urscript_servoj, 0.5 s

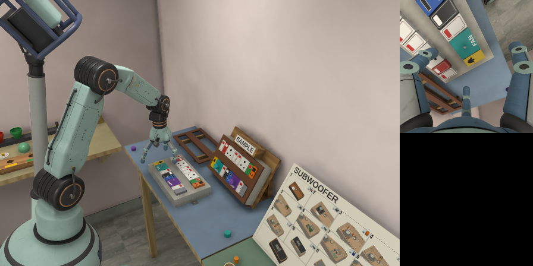R joints -32 16 108 -8 47 -85, 367 236 881, 0 -1 -100, -53 85 -1, 130, tips 0 -66 147, 76 44 144, -56 33 147. Torso joints 177. Base. Camera 60 -991 1735, 31 80 -51, 93 -38 -2
servoj([-0.5617, 0.2822, 1.8919, -0.1455, 0.8197, -1.4770])
rq_move(23)
set_thumb([0.000, -0.066, 0.147])
set_index([0.076, 0.044, 0.144])
set_middle([-0.056, 0.033, 0.147])
set_torso([0.177])
set_base([0.000, 0.000, 0.0000])

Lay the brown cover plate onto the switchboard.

servoj([-0.5425, 0.5840, 1.3317, -0.1306, 1.0473, -1.5840])
set_thumb([0.000, -0.065, 0.147])
set_index([0.075, 0.044, 0.144])
set_middle([-0.056, 0.032, 0.147])
set_base([0.000, 0.000, 0.0002])
